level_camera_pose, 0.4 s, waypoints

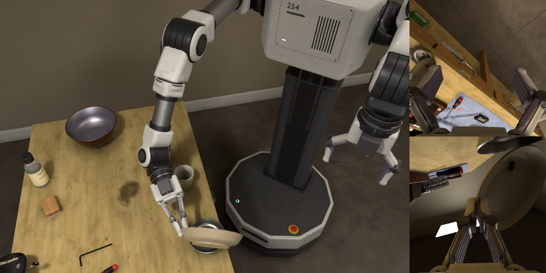R -59 757 402, 39 27 -88, 92 -18 35, 2. L 292 533 414, 0 100 0, 85 0 -53, 96. Camera 850, -1 73 69, 100 1 0
R485689350539527412592482535002 L573633354500600500585500447096

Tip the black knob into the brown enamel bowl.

R484689350539527412592482535000
